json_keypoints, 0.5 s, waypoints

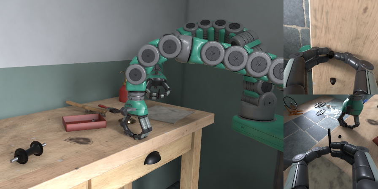R 594 -244 110, 28 77 -57, 94 -34 0, 0, tips 0 -10 129, 12 7 130, -12 7 130. L 758 -94 -1, 0 0 -100, 50 -86 0, 12, tips 0 17 129, 12 -11 130, -12 -12 130. Camera 1131 804 357, -39 -90 -20, -92 40 2
{"right": {"points": [560.4, -336.7, 178.8, 584.4, -240.8, 110.2, 603.3, -247.6, 110.2], "thumb": [0.0, -9.7, 128.7], "index": [11.5, 6.9, 129.9], "middle": [-11.5, 6.6, 130.1]}, "left": {"points": [758.6, -94.3, 118.8, 766.2, -107.9, -1.2, 750.3, -80.7, -1.1], "thumb": [0.0, 16.9, 128.9], "index": [11.5, -11.4, 129.9], "middle": [-11.5, -11.9, 130.3]}}

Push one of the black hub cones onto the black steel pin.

{"right": {"points": [560.3, -336.9, 178.8, 584.4, -240.9, 110.2, 603.3, -247.7, 110.2], "thumb": [0.0, -8.3, 127.6], "index": [11.5, 5.5, 129.2], "middle": [-11.5, 4.7, 129.1]}, "left": {"points": [757.4, -91.8, 137.4, 761.6, -102.4, 17.5, 751.6, -85.1, 17.3], "thumb": [0.0, 12.7, 127.7], "index": [11.5, -9.6, 129.7], "middle": [-11.5, -8.9, 129.2]}}
